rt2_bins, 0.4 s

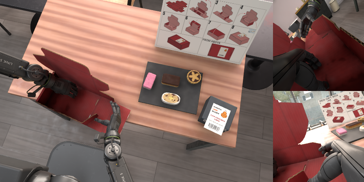R 364 -170 842, 44 74 -50, 87 -49 5, 81, tips 13 -9 104, 18 89 104, 3 90 105, -10 90 102, -24 87 86. L 408 19 815, 0 0 -100, 2 100 0, 40, tips 13 -13 105, 18 -65 106, 3 -66 105, -10 -66 102, -23 -68 92. Base. Camera 194 -362 1812, 29 8 -95, 23 -97 -1

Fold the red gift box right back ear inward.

0 149 111 129 128 129 182 0 128 127 127 128 128 128 128 128 128 128 128 128 128 128 128 128 128 128 128 128 128 130 128 128 127 128 128 128 128 129 128 128 128 128 128 128 128 128 128 128
